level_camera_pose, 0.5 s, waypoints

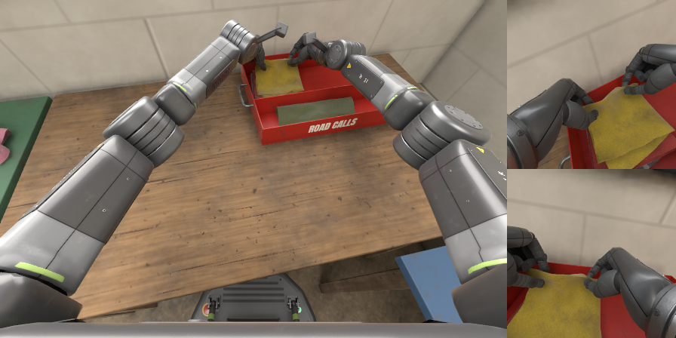R 126 413 682, -52 78 34, 7 -36 93, 0, tips 16 39 123, 17 54 124, 7 45 63, -10 43 56, -22 42 51. L 32 414 650, 34 91 23, 10 21 -97, 0, tips 15 -40 123, 17 -55 124, 6 -45 63, -10 -43 56, -22 -42 51. Base. Head 0 52. Camera 1291, 0 85 52, 100 0 0
R532603420448578534507464593000t500500500i500500500m500500500r500500500l500500500 L508603413534591523510521403000t500500500i500500500m500500500r500500500l500500500 B500500500 E500500

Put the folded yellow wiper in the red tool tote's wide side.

R531606421t501518493i503483492m500500501l501499500 L508606413t502484493i503516493l501501501
